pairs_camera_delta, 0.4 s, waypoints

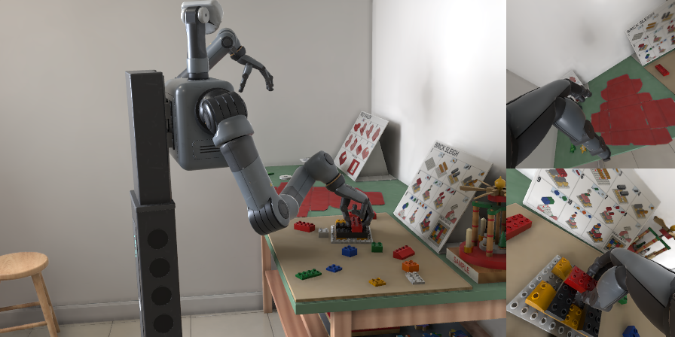R 326 170 1904, 6 97 21, 99 -4 -14, 25, tips 16 26 123, 25 67 124, 6 67 124, -14 43 56. L 11 -310 2331, 3 98 21, -96 9 -26, 96, tips 17 13 122, 29 -106 123, 6 -107 125, -18 -107 121. Base. Camera 629, -3 -98 -21

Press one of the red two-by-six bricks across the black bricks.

R: position x=+0 y=-1 z=+0 rotation rx=-0.3 ry=-0.9 rz=+1.6 grip=+3 thumb thumb_x=+0 thumb_y=-2 thumb_z=+0 index index_x=+0 index_y=+1 index_z=+0 middle middle_x=+0 middle_y=+1 middle_z=+0 ring ring_x=+0 ring_y=+0 ring_z=+0 | L: position x=+5 y=+0 z=+1 rotation rx=+0.0 ry=+0.0 rz=+0.2 | base forward=+0 left=+0 turn_left=+0.0
